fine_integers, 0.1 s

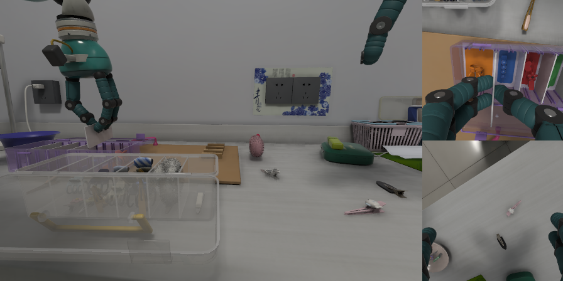R 438 -33 942, 0 0 -100, 0 100 0, 126, tips 0 -75 146, 12 74 147, -12 74 147. L 366 460 849, 13 2 -99, -51 86 -5, 0, tips 0 9 145, 12 -6 146, -12 -6 146. Base. Head 34 10. Camera 163 52 884, 81 56 -17, 56 -83 0
43836,-3263,94230,-22,-31415,-4,12610,0,-7490,14558,1151,7365,14673,-1151,7365,14673,36619,46008,84857,-7953,29095,-261,0,0,863,14500,1152,-605,14637,-1151,-609,14636,0,0,0,5995,1735

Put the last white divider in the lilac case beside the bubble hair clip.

43838,-3263,94230,-24,-31415,-2,12610,0,-7487,14560,1152,7360,14675,-1151,7360,14675,36454,45895,84457,-7954,29098,-257,0,0,218,14206,1151,-96,14399,-1152,-91,14404,1,-2,0,5990,1737
